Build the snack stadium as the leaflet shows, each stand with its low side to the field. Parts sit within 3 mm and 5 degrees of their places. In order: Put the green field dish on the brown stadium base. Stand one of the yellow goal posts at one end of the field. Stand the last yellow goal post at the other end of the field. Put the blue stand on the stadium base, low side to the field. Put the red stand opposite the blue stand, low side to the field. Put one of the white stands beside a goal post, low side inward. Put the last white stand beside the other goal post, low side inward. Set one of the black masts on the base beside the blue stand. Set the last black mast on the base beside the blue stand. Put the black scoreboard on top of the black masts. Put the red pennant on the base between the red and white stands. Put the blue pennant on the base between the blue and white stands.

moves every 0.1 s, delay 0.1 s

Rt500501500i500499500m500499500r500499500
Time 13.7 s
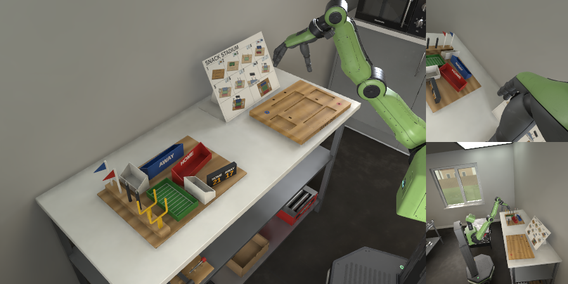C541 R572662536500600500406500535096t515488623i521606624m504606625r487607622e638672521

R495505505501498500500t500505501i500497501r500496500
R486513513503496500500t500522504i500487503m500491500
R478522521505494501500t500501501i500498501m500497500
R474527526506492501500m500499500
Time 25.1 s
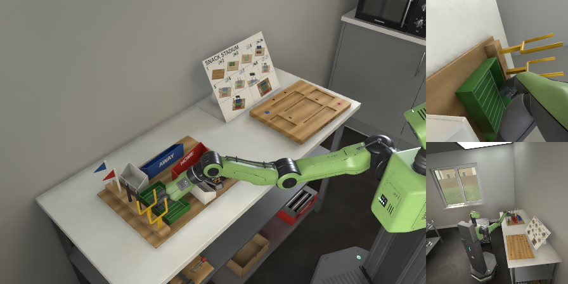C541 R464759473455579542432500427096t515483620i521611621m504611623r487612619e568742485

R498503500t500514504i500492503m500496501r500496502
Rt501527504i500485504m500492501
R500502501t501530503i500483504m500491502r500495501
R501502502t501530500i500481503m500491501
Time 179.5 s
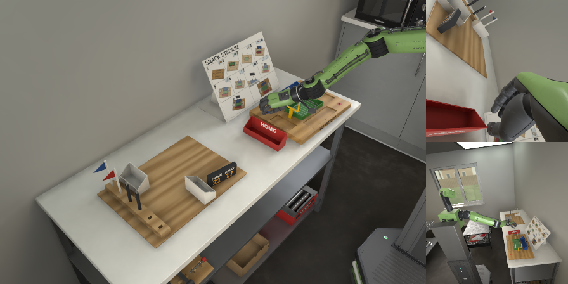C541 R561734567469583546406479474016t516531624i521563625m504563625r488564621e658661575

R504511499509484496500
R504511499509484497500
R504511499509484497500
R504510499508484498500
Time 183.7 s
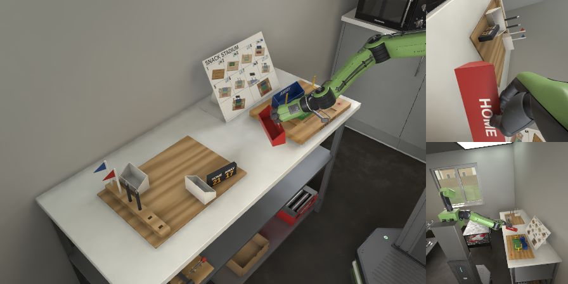C541 R570733554471572563409498459000t515541623i520553625m503552625r488547621e660666574

R526472486500518504500
R529470487500519504500
R532468489500518505500t504534480
R535467491501518505500
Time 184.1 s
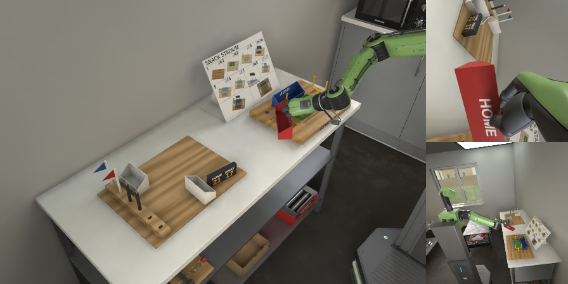C541 R582722549484571569402493484000t515541623i520553625m503552625r488547621e659665574

R535469494501517505500
R533472496501515505500
R524479498501511504500
R511490499
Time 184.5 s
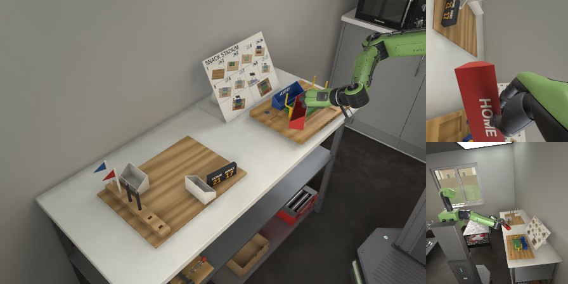C541 R596709545495570571401485508000t515541623i520553625m503552625r488547621e658664573

R503498500
R500500501
hold
hold
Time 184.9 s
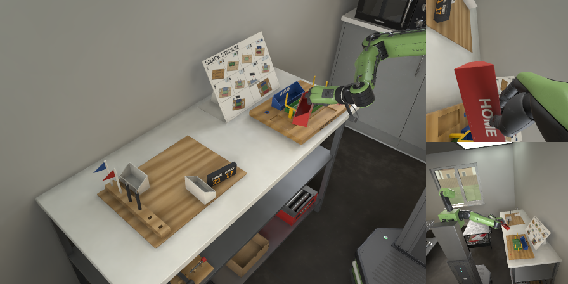C541 R599707545497570572402483512000t515541623i520553625m503552625r488547621e658664573

R499503508501503500500
R498508516502507500500
R498511524503509500500
R498511527504510500500
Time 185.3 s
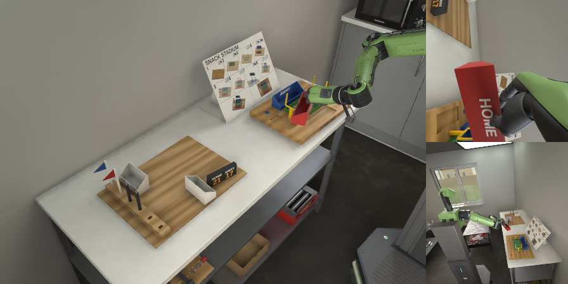C541 R599708549501568573403483517000t515541623i520553625m503552625r488547621e658664573

R498510526504510500500
R499508522503508501500
R500503513502505501500t503533481i498475486m502485491
R501500505
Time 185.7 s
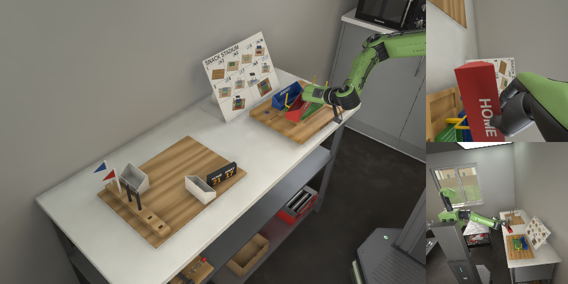C541 R598713560511565575406482529000t515541623i520553625m503552625r488547621e659665573

hold
hold
hold
hold
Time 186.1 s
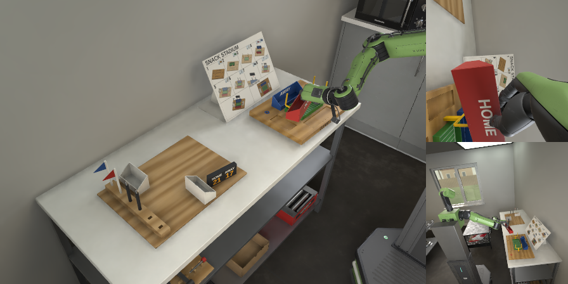C541 R599713561512564576407481531000t515541623i522552625m505553626r488547621e659665574

B496500498
B483500493
B467500486
B455501481
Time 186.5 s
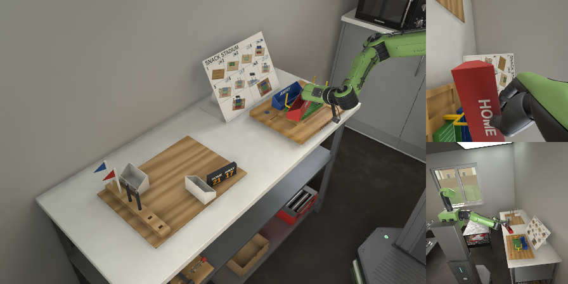C541 R600713563513564576407482531000t515541623i522552625m505553626r488547621e662665576

B454501480
B461501484
B477500492
hold
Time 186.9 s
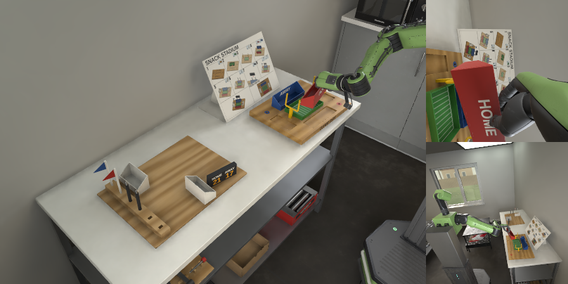C541 R620713585516565575409481536000t515541623i522552625m505553626r488547621e680665592

hold
hold
hold
hold
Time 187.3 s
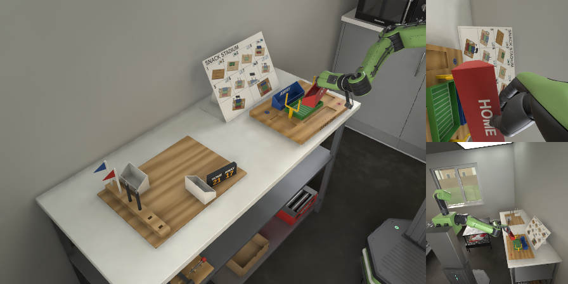C541 R619713584517564575409482536000t515541623i522552625m505553626r488547621e682665594

Rt504533481i497476487m500483490
hold
hold
hold
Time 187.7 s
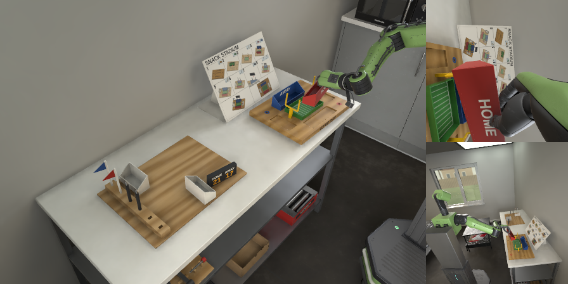C541 R621713585517564575409481536000t515541623i521552625m504553626r488547621e682665594

hold
R505511504498503499500
R508524507497507497500
R511533509496509495500
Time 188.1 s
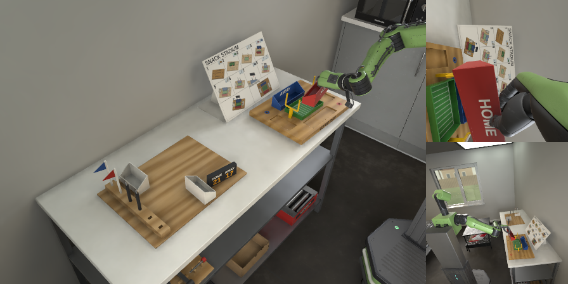C541 R621715586518565574409482538000t515541623i521552625m504553626r488547621e682666593

R512536508496510494500
R514537507496509494500
R514534504496508495500
R510528502496505496500
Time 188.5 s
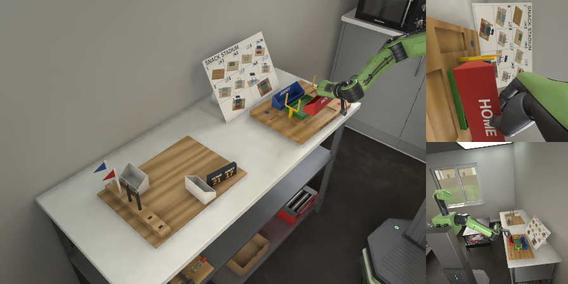C541 R627730589534567566414493551000t515541623i521552625m504553626r488547621e687676589

R505522500497502497500
R502512500498501498500
hold
hold
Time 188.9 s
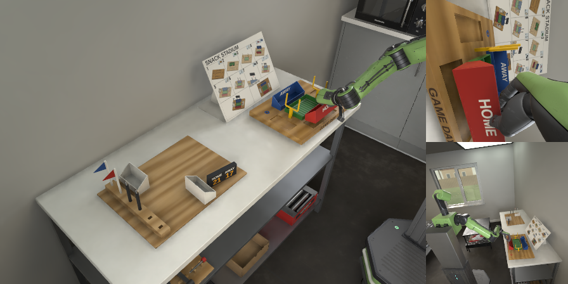C541 R630740590541568561417500556000t515541623i521552625m504553626r488547621e689681586

R500499499
hold
R500502499
R500504499499500500500
R500505499499500499500
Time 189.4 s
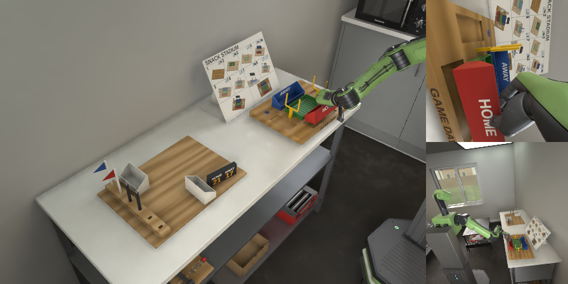C541 R630740590541568561417500556000t515541623i521552625m504553626r488547621e689681586

R499504499
R499504499499500499500
R499504499
R498504497499499499500
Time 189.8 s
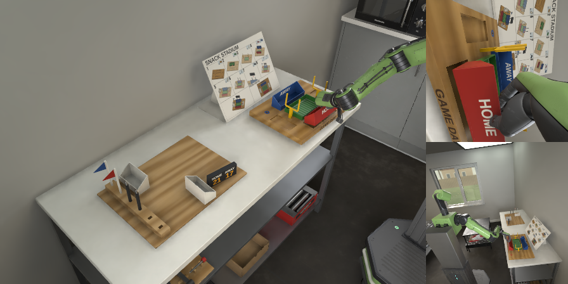C541 R629743589542569559417502556000t515541623i521552625m504553626r488547621e689683584

R497502496499499499500
R496501499499500500500
R496500502t504532482m501483489
R496500504
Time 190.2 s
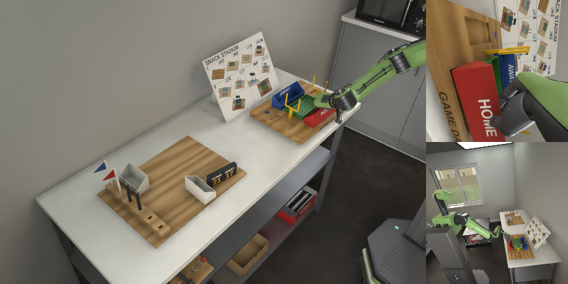C541 R628744589542569559417504555000t515541623i521552625m504553625r488547621e688684583

R496500504
R498502501
R501503498
R502504497499500501500
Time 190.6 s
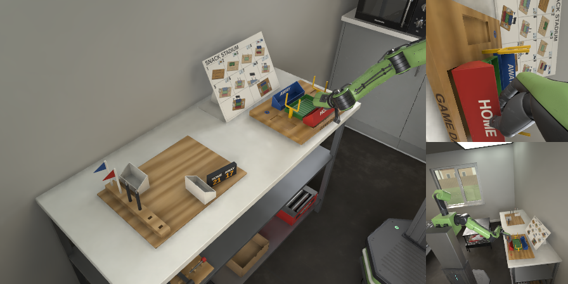C541 R628744590542569559417504556000t515541623i521552625m505552625r488547621e688683583

R503505496
R503505496499500500500
R503504496499500500500
R503504496499500501500t503534481m500485491
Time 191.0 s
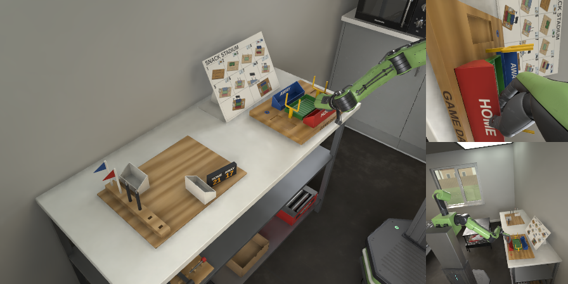C541 R629746589542570557417504556000t516540623i521552625m505551624r488547621e689684583

R503504496
R502502497
hold
R500500499500500500500
